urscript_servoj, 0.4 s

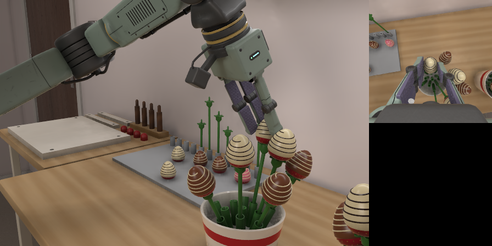R joints 5 115 77 81 96 100 104, 680 -429 224, 47 -8 -88, -16 -99 1, 30. Torso joints 613. Base. Camera 241 -784 358, 60 76 -24, 78 -62 -1
servoj([0.0953, 1.9986, 1.3363, 1.4103, 1.6763, 1.7512, 1.8072])
rq_move(191)
set_torso([0.613])
set_base([0.000, 0.000, 0.0000])

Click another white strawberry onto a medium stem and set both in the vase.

servoj([0.0932, 1.9965, 1.3364, 1.4135, 1.6751, 1.7507, 1.8064])
rq_move(198)
